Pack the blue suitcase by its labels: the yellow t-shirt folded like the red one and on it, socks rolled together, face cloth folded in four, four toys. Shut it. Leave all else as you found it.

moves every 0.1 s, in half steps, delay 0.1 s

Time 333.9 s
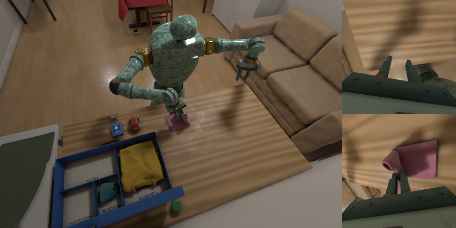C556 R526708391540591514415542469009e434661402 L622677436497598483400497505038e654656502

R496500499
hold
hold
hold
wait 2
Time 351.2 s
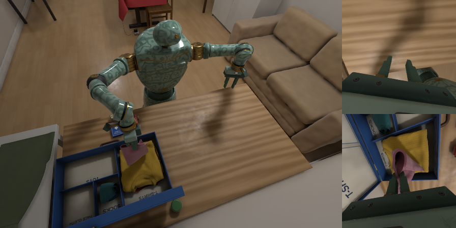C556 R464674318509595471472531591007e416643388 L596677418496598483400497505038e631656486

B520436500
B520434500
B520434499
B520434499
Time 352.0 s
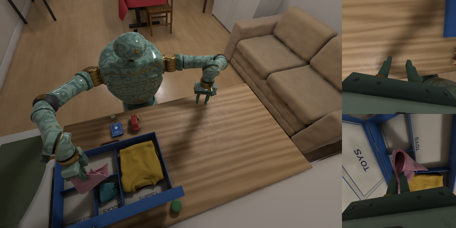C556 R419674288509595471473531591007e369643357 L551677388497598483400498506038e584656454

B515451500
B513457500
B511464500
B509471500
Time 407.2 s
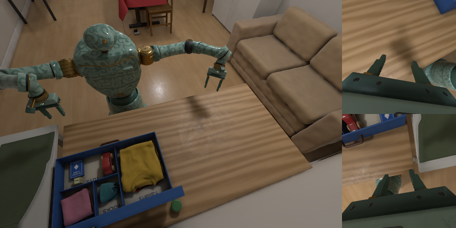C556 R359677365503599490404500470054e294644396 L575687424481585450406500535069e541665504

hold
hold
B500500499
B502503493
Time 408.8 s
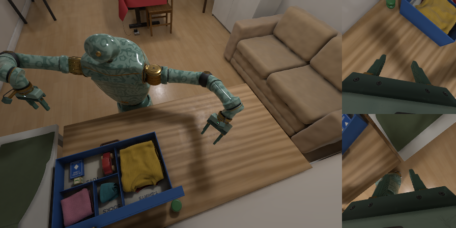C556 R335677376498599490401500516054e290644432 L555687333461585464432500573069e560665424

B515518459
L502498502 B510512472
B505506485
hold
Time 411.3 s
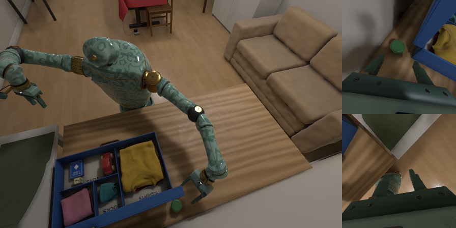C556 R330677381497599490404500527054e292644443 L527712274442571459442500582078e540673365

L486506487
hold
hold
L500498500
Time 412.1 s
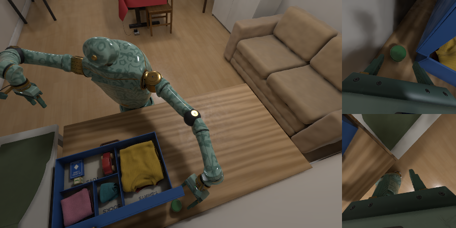C556 R330677381497599490404500527054e292644443 L522715268442570459443500582078e536674361

L482522485e476516486
L479524482e473512481
L482520485e474512485
L490514490500498500500e484508489
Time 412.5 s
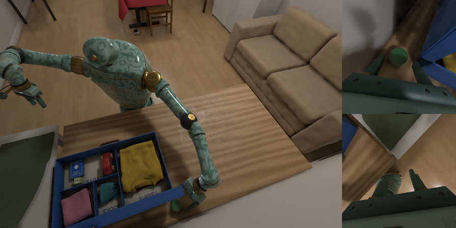C556 R330677381497599490404500527054e292644443 L518719265441569459443500582075e532678358

hold
L498500500
hold
hold
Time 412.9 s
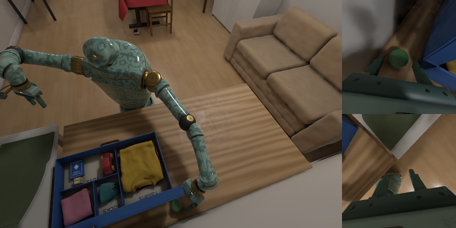C556 R330677381497599490404500527054e292644442 L517721264441569458442500581075e530679357

L500500500
L498502500
L494504497
L494508497
L492508497
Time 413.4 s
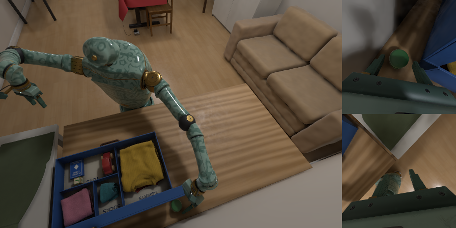C556 R330677381497599490404500527054e292644442 L517721264441569458442500581075e529679356

L492508497
L492506497
L494506497
L495506495498502500500
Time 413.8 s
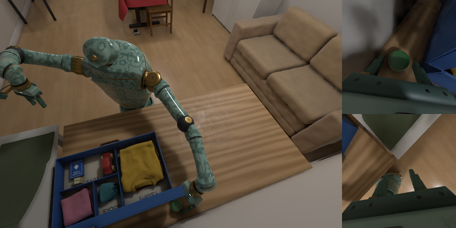C556 R330677381497599490404500527054e292644442 L515723263441569458442499581075e527680355

L493508495
L492506497
L494506497500500498500
L496504497
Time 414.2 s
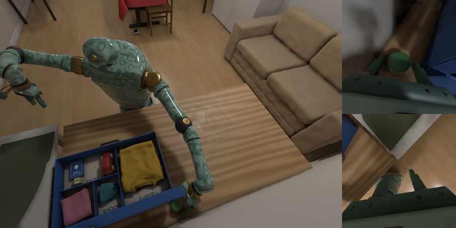C556 R330677381497599490404500527054e292644442 L514725262441569458443500582075e525680353

L496502499
hold
hold
hold
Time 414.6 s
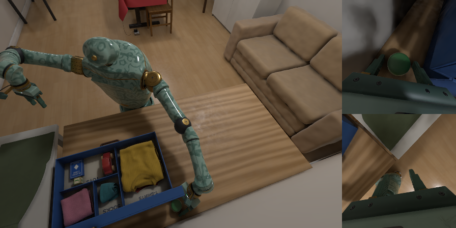C556 R330677381497599490404500527054e292644442 L513726261441570459443500582075e524680353

L500498500500500500496
hold
L500498500500500500496
hold
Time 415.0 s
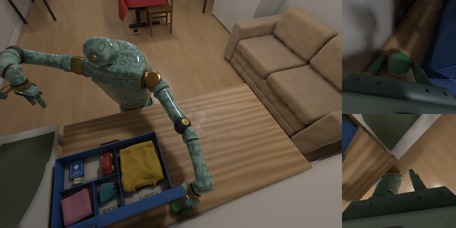C556 R330677381497599490404500527054e292644442 L513726261441570459443500582068e523680353

L500498502500500500496
hold
L502500502500500500496
hold
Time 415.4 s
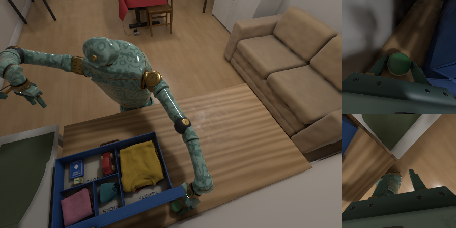C556 R330677381497599490404500527054e292644442 L513726261441570459443500582060e524680353

L500498500500500500496
hold
L500498500500500500496
hold
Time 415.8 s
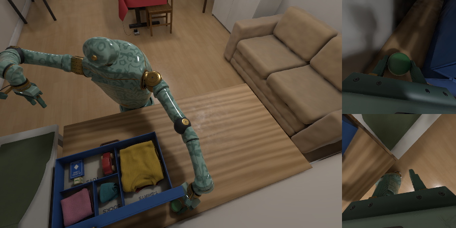C556 R330677381497599490404500527054e292644442 L513726261441570459443500582054e523680352

L500498502500500502496
hold
hold
hold
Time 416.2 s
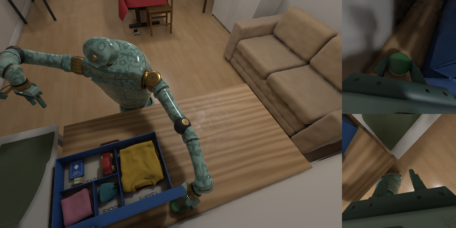C556 R330677381497599490404500527054e292644442 L513726261441569459443500582054e523680352

L511486506
L524470514
L536454525
L541446532500498498500
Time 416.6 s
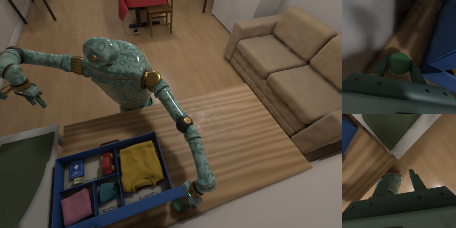C556 R330677381497599490404500527054e292644442 L516722263441569459443500582054e526680354

L547444535
L548446537
L548448537500502502500
L546450539
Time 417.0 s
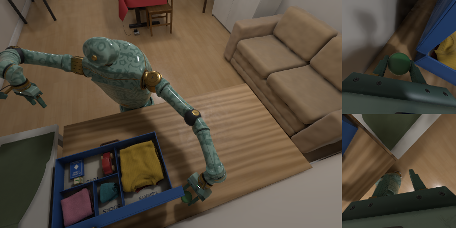C556 R330677381497599490404500527054e292644443 L526711270442570458442501581054e537676362

L535448543
L520446548500500498500
L499446551501500494500
L477448551503502492500
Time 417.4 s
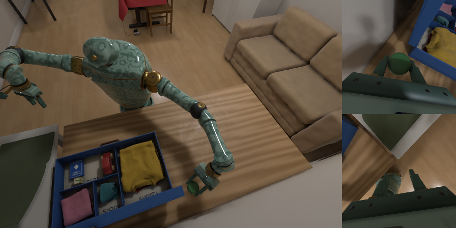C556 R330677381497599490404500527054e292644442 L532700280443571458442501581054e545672371

L462452552504502491500
L456458553504502491500
L452462552503502492500
L448466550503504492500
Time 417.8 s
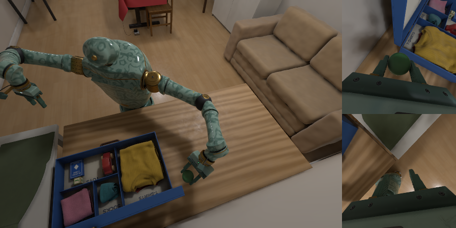C556 R330677381497599490404500527054e292644442 L524691291448575460442504582054e552668382

L443472547504504491500
L437478544504504491500
L434484541504504491500
L430486536503506492500
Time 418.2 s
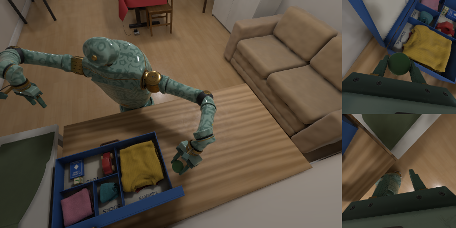C556 R330677381497599490404500527054e292644442 L512685300453580463444506583054e554666386

L427488532501506492500
L426490527501506492500
L425492523501506492500
L423492521503506494500
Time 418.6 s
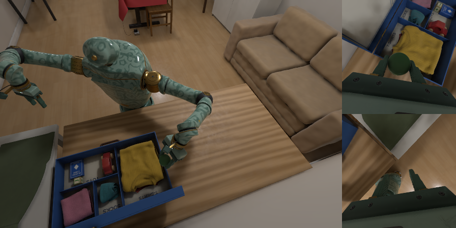C556 R330677381497599490404500527054e292644442 L499684306456583465447508585054e553666384

L423494519503506494500e475494459
L424494517501506492500
L424496515501506492500
L423500512503506494500
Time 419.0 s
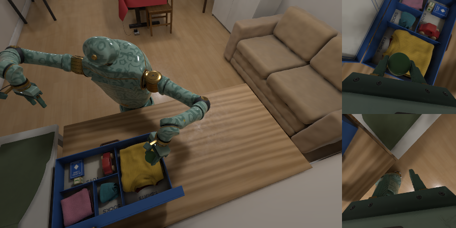C556 R330677381497599490404500527054e292644443 L481682309460586469452509587054e548666376

L421502510504506499500
L421502510502506498500
L423502508502506498500
L423504508502506498500
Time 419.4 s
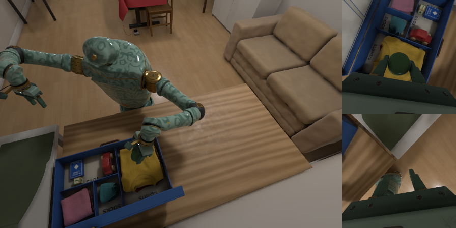C556 R330677381497599490404500527054e292644443 L464683311461588473456508589054e540666365

L422506506504506499500
L422508504504506499500
L422508504502506500500
L422510504502506500500
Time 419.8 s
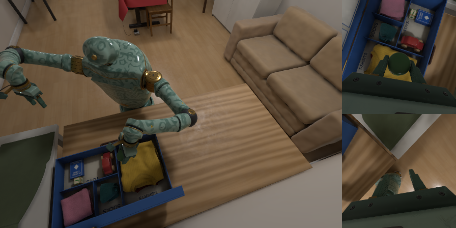C556 R330677381497599490404500527054e292644443 L447685312461589478460505591054e529665355

L422512502502506498500
L423514500502506498500
L425516499502506498500
L425516497502504500500
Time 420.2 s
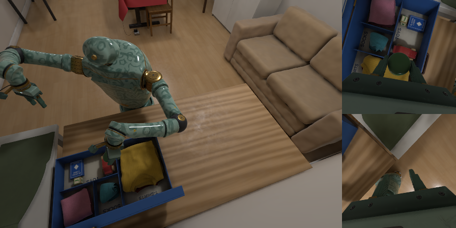C556 R330677381497599490404500527054e292644443 L431688312461590481464504593054e516665348

L424516494502504500500
L424518492504506499500
L426520491502506498500
L431520489502506500500
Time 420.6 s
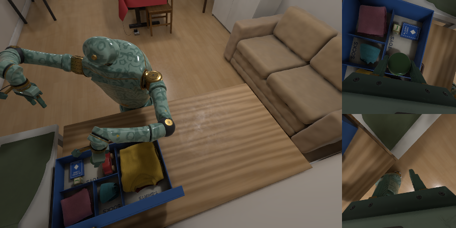C556 R330677381497599490404500527054e292644443 L414692310462591486468501595054e501666342

L445516492
L463510493500502500500
L482504497
hold
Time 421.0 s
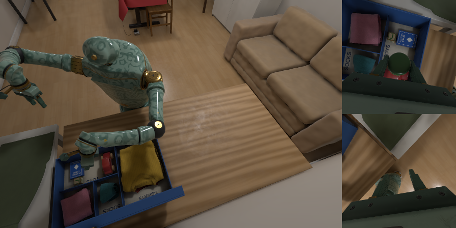C556 R330677381497599490404500527054e292644443 L404695308462592488470500595054e489667341

hold
hold
L500498500
L502500502
L506510511502500498500
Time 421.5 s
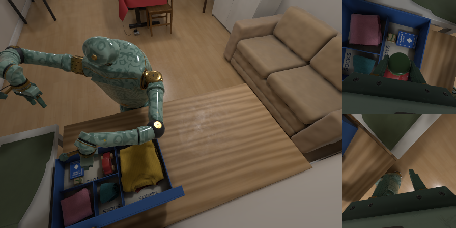C556 R330677381497599490404500527054e292644443 L403695308461591488470500595054e488668340

L514524523505500497500
L520536536505502495500
L524544545507502495500
L528548548507502495500
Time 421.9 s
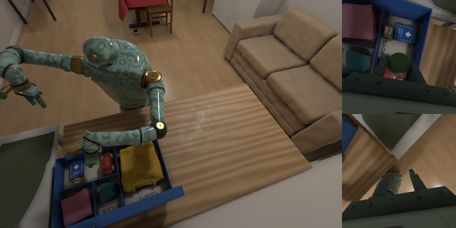C556 R330677381497599490404500527054e292644443 L406701313464593490471499596054e491670341

L528550548507502493500
L526548545507502493500
L524546545507502495500
L526546545507502495500
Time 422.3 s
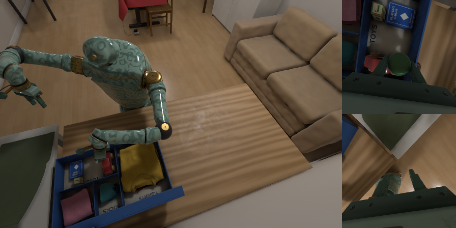C556 R330677381497599490404500527054e292644443 L412711323467594494472496596054e498674342

L529564554514502492500
L532584559520502489500
L501502496500500500500
hold
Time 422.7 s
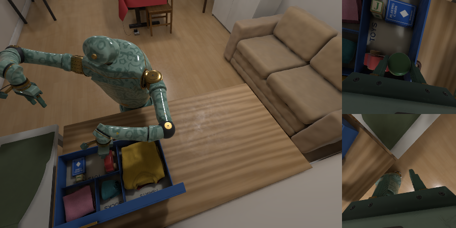C556 R330677381497599490404500527054e292644443 L414712327468594491472500596054e502675343

hold
L500502500502500500500
hold
hold
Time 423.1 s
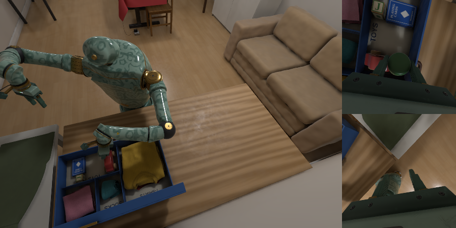C556 R330677381497599490404500527054e292644443 L414712326467594491472500596054e502675343

hold
hold
L502504502
L503508505
L500500500
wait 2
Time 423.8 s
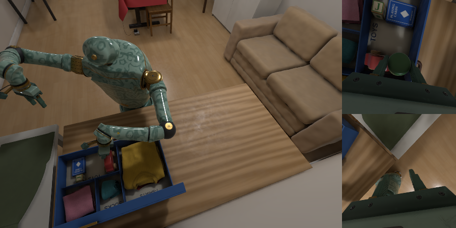C556 R330677381497599490404500527054e292644443 L415712326467594490472500596054e502675343

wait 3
L498502500
L496498497
L495494495
L495490493
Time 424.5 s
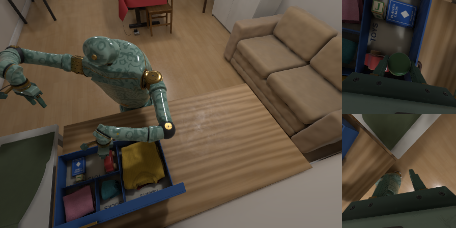C556 R330677381497599490404500527054e292644443 L414711326467594491472499596054e502675343

L497486493
L497488495500498502500
L497490493
L496492491498498502500
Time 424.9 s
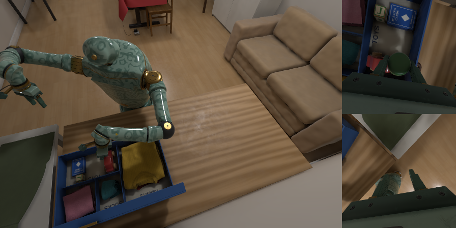C556 R330677381497599490404500527054e292644443 L413710324467594492472499596054e501674343

L496492491
L495492493
L495492493
L495492493500500502500
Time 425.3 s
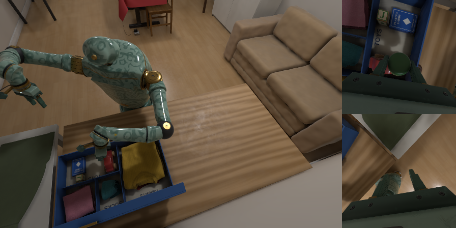C556 R330677381497599490404500527054e292644443 L412708323466594490471499596054e500673342

L495494493
L493496493498498502500
L492498490
L494500491
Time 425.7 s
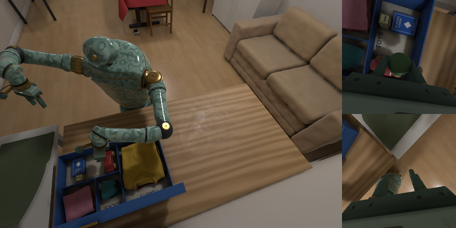C556 R330677381497599490404500527054e292644443 L411707321465593489470500595054e499673342

L493500493500500502500
L493500493
L493498493
L493498493
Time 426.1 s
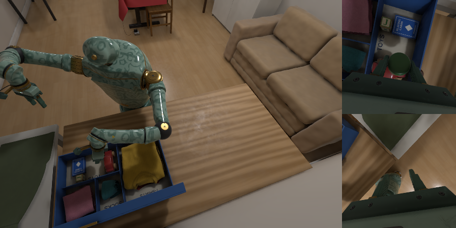C556 R330677381497599490404500527054e292644443 L410707319465593489470500595054e497673342

L491498492500500502500
L491500492
L493500493
L493500493
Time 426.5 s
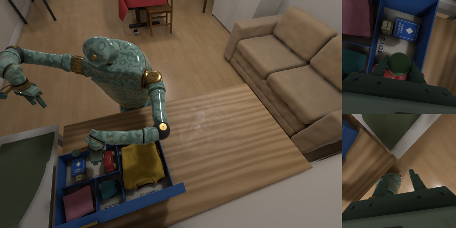C556 R330677381497599490404500527054e292644443 L408707317464593489470499595054e495673342

L493498493
L491498492500500502500
L491498492
L493500493498500502500
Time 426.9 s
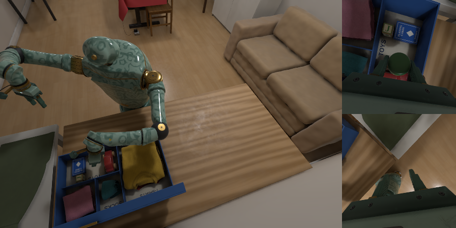C556 R330677381497599490404500527054e292644443 L406708315463592489470499596054e493674341

L493500493
L493502493
L491502494500500502500
L491504494
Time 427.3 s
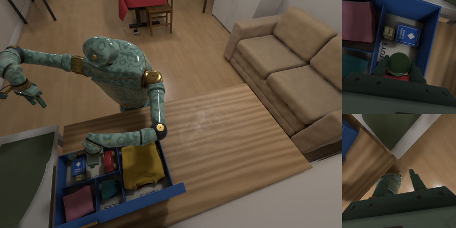C556 R330677381497599490404500527054e292644443 L404708313463592489470500596054e492674341

L493504495
L493504493500500502500
L493502493
L493504495
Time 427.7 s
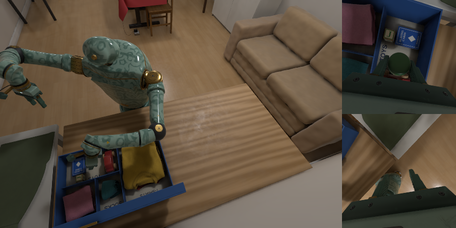C556 R330677381497599490404500527054e292644443 L403709312462592489470500596054e490675341

L494506499
L498508500
L500510500
L498510500
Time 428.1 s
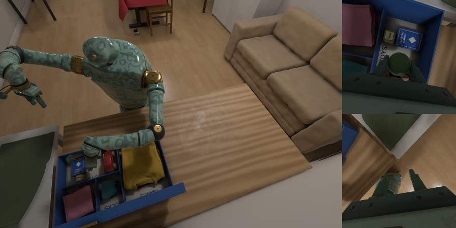C556 R330677381497599490404500527054e292644443 L401711311462592489470499596054e489676341

L498510500
L498510500
L500510500
L500510500
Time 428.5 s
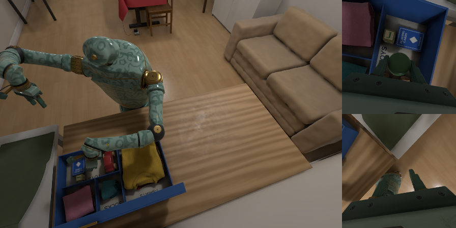C556 R330677381497599490404500527054e292644443 L401713310462592489470499596054e488678341

L500510500
L500510502
L500508502
L500506502
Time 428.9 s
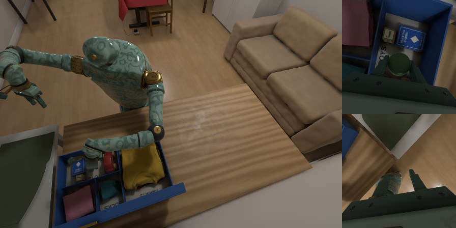C556 R330677381497599490404500527054e292644443 L401716310462592489470499595054e488679341

hold
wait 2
L500500500
L500502500
L502504500
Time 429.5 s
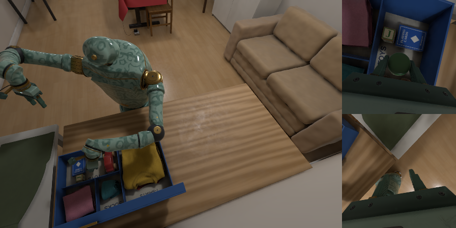C556 R330677381497599490404500527054e292644443 L401717310462592489470500595054e488680342

L502506502
L502508502
L500510502
L500510500
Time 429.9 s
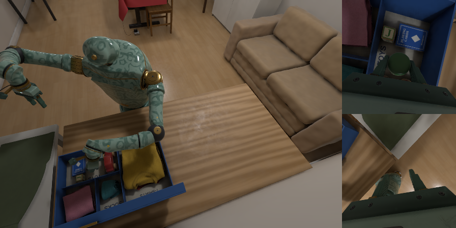C556 R330677381497599490404500527054e292644443 L401718310462592488470500595054e488681342

L502508500
L502508500498500502500
L500508502
L500508502
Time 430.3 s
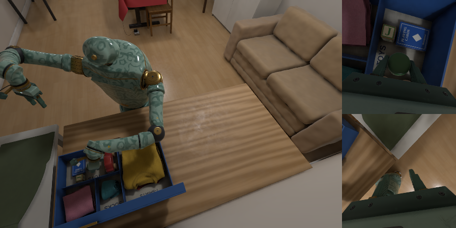C556 R330677381497599490404500527054e292644443 L401720310462592488470500595054e489682342

L500508502
L502508500
L502508500
L502508500
